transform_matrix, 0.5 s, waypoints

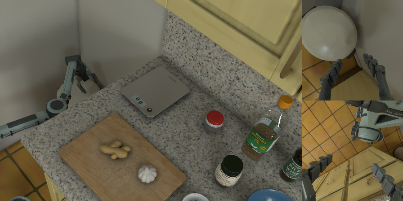R 333 -170 919, 0 0 -100, 0 100 0, 116. L 430 809 492, 27 20 -94, 77 55 34, 69. Camera 647 -410 1860, 6 64 -76, 99 3 11
right matrix: -1.000 -0.001 0.000 0.333 -0.001 1.000 0.000 -0.170 0.000 0.000 -1.000 0.919; gripper: 0.116
left matrix: -0.582 0.766 0.273 0.430 0.813 0.548 0.196 0.809 0.001 0.336 -0.942 0.492; gripper: 0.069

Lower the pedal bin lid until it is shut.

done
